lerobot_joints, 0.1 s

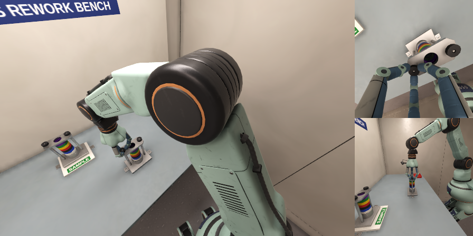R joints -32 21 93 -6 58 168, 426 267 1016, 1 0 -100, -68 -73 0, 19, tips 0 -17 147, 15 9 147, -15 9 146. Torso joints 263. Base. Camera 47 175 1515, 64 -31 -70, -43 -90 0
{"j1.pos": -32.1, "j2.pos": 21.3, "j3.pos": 93.3, "j4.pos": -5.5, "j5.pos": 57.9, "j6.pos": 167.6, "grip.pos": 13, "thumb_x.pos": 0.0, "thumb_y.pos": -17.3, "thumb_z.pos": 146.6, "index_x.pos": 14.9, "index_y.pos": 8.8, "index_z.pos": 146.8, "middle_x.pos": -15.2, "middle_y.pos": 9.2, "middle_z.pos": 146.3, "t1.pos": 263.4, "forward.pos": 0.0, "left.pos": 0.0, "turn_left.pos": 0.0}

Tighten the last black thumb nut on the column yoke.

{"j1.pos": -32.1, "j2.pos": 21.3, "j3.pos": 93.2, "j4.pos": -5.5, "j5.pos": 58.1, "j6.pos": 167.1, "grip.pos": 3, "thumb_x.pos": 0.0, "thumb_y.pos": -15.3, "thumb_z.pos": 145.6, "index_x.pos": 11.9, "index_y.pos": 6.8, "index_z.pos": 145.9, "middle_x.pos": -12.2, "middle_y.pos": 7.2, "middle_z.pos": 145.3, "t1.pos": 263.4, "forward.pos": 0.0, "left.pos": 0.1, "turn_left.pos": 0.0}
